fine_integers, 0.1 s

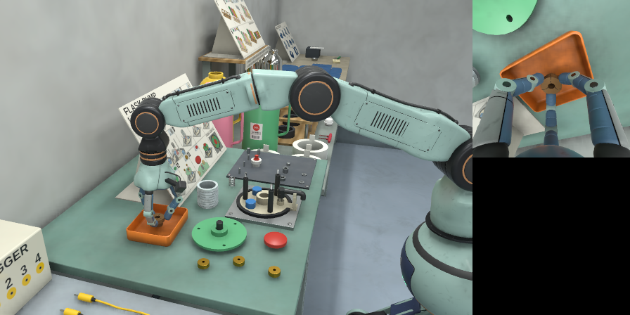R 634 176 37, 1 0 -100, 81 59 0, 28, tips 0 -22 146, 19 11 146, -20 11 147. Base. Camera 222 915 568, 26 -87 -41, -96 -29 1
63428,17635,3690,14262,27903,2,2850,0,-2157,14634,1886,1098,14640,-2039,1138,14654,0,0,0

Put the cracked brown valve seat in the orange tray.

63464,17640,2718,14258,27885,16,1341,0,-1423,14339,921,505,14173,-1100,663,14267,-12,-18,0
